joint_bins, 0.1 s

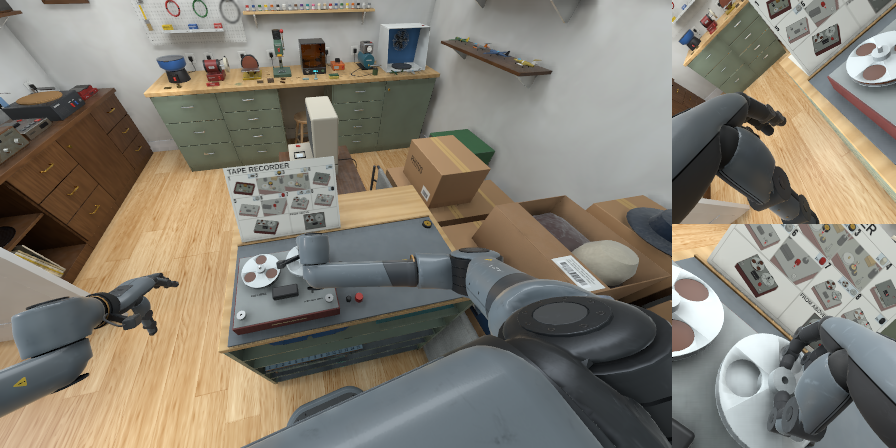R joints 33 38 -67 102 8 -69 80, 546 -70 111, 0 0 -100, 100 -5 0, 12, tips 17 26 108, 26 65 109, 6 44 68, -13 40 59. L joints 48 98 -91 125 18 -24 78, 480 319 189, 0 0 -100, -98 20 0, 96, tips 17 13 122, 29 -106 123, 6 -107 125, -18 -107 121. Torso joints 831. Base. Head -19 49. Camera 124 -26 753, 62 -22 -75, -33 -94 0

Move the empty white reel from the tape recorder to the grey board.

128 130 130 133 130 125 127 0 128 128 128 128 128 128 128 128 128 128 128 128 128 128 128 128 128 128 128 255 128 128 128 128 128 128 128 128 128 128 128 128 128 128 128 128 128 128
